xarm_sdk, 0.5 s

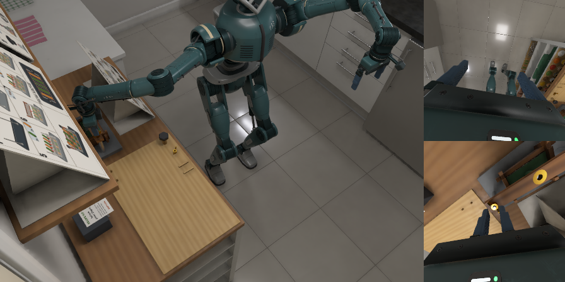R 67 -756 179, 0 0 -100, -96 28 0, 23. L 540 209 391, 0 0 -100, 0 -100 0, 110. Base. Camera 1116 -825 1403, -50 30 -81, 51 86 1
right.set_servo_cartesian([66.5, -755.9, 179.2, 179.9, 0.1, -106.4])
right.set_gripper_position(174)
left.set_servo_cartesian([539.9, 209.4, 391.1, -180.0, 0.0, 0.0])
left.set_gripper_position(850)
base.move(0.0, 0.0, 0.0)

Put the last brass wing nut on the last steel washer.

right.set_servo_cartesian([98.4, -699.3, 187.4, 180.1, 0.0, -94.0])
right.set_gripper_position(236)
left.set_servo_cartesian([539.9, 209.5, 391.1, -180.0, 0.0, 0.0])
